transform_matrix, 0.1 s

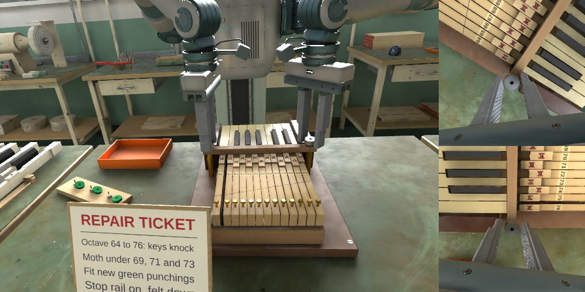R 609 -75 94, 0 0 -100, 99 -15 0, 35. L 612 153 94, 0 0 -100, -77 -64 0, 32. Camera 1178 0 372, -89 -8 -45, -6 100 -7
right matrix: 0.154 0.988 -0.005 0.609 0.988 -0.154 -0.001 -0.075 -0.002 -0.004 -1.000 0.094; gripper: 0.035
left matrix: 0.642 -0.766 0.000 0.612 -0.766 -0.642 -0.005 0.153 0.004 0.003 -1.000 0.094; gripper: 0.032

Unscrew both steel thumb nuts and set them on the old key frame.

right matrix: 0.152 0.988 -0.004 0.609 0.988 -0.152 -0.001 -0.075 -0.002 -0.004 -1.000 0.094; gripper: 0.001
left matrix: 0.642 -0.767 0.007 0.612 -0.767 -0.642 -0.005 0.153 0.008 -0.003 -1.000 0.094; gripper: 0.002
